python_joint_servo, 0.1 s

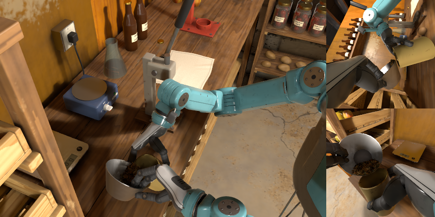R joints 42 37 -8 106 55 -91 66, 557 -255 93, 2 69 -73, 87 -37 -32, 71, tips 16 4 124, 21 90 125, 4 90 125. L joints 105 6 -106 80 -1 -18 65, 616 -172 170, 72 -35 -60, 1 87 -50, 0, tips 13 -38 124, 20 -49 125, 6 -52 125. Torso joints 267. Camera 703 201 826, -26 -65 -71, -93 36 1
right.servo_j([0.739, 0.650, -0.144, 1.849, 0.956, -1.581, 1.151])
right.gripper.move(0.071)
right.move_thumb(0.016, 0.004, 0.124)
right.move_index(0.021, 0.090, 0.125)
right.move_middle(0.004, 0.090, 0.125)
left.servo_j([1.837, 0.097, -1.855, 1.398, -0.026, -0.313, 1.130])
left.gripper.move(0.000)
left.move_thumb(0.013, -0.038, 0.124)
left.move_index(0.020, -0.049, 0.125)
left.move_middle(0.006, -0.052, 0.125)
torso.move(0.267)

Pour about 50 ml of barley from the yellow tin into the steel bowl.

right.servo_j([0.748, 0.693, -0.145, 1.837, 0.944, -1.569, 1.080])
right.gripper.move(0.057)
right.move_thumb(0.018, 0.041, 0.118)
right.move_index(0.020, 0.066, 0.124)
right.move_middle(0.004, 0.077, 0.123)
left.servo_j([1.837, 0.127, -1.861, 1.344, 0.063, -0.180, 1.178])
left.move_thumb(0.021, -0.067, 0.110)
left.move_index(0.019, -0.033, 0.117)
left.move_middle(0.005, -0.038, 0.116)
